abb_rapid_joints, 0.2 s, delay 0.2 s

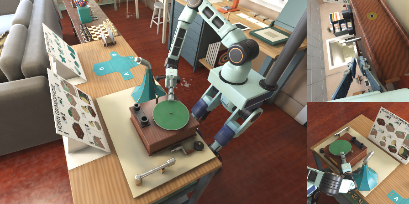R joints 82 62 32 124 50 61 -74, 391 -33 142, 50 86 -10, -5 -8 -100, 15. Torso joints 341. Base. Camera 767 506 794, -32 -62 -72, -90 44 1
MoveAbsJ [82.2,62.2,32.4,124.5,49.8,60.5,-73.8], vmax, fine, tool0;
g_MoveTo 15.0;
Set_torso [340.8];
Set_base [0.0,0.0,0.0];

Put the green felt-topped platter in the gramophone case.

MoveAbsJ [80.5,48.8,32.4,129.2,50.5,53.9,-68.8], vmax, fine, tool0;
g_MoveTo 14.9;
